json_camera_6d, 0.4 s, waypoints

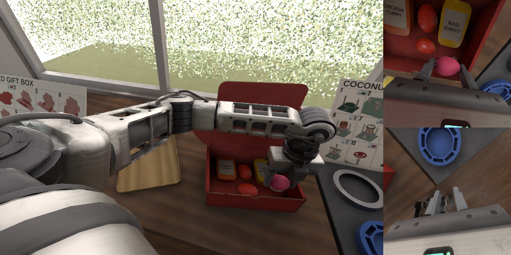R 397 275 244, 11 66 74, 75 43 -50, 31. L 247 155 479, 0 76 64, 100 5 -7, 58. Base. Head 42 40. Camera 515, 0 -76 -65
{"right": {"position": [0.397, 0.275, 0.244], "rotation": [0.654, -0.610, 0.447, 0.748, 0.432, -0.504], "gripper": 0.031}, "left": {"position": [0.247, 0.155, 0.479], "rotation": [0.086, -0.642, 0.761, 0.996, 0.054, -0.067], "gripper": 0.058}, "base": [0.000, 0.000, 0.000], "head": [0.725, 0.704]}

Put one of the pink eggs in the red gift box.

{"right": {"position": [0.397, 0.276, 0.243], "rotation": [0.654, -0.610, 0.447, 0.748, 0.432, -0.504], "gripper": 0.031}, "left": {"position": [0.246, 0.193, 0.511], "rotation": [0.087, -0.643, 0.761, 0.996, 0.052, -0.069], "gripper": 0.055}, "base": [0.000, 0.000, 0.000], "head": [0.724, 0.705]}
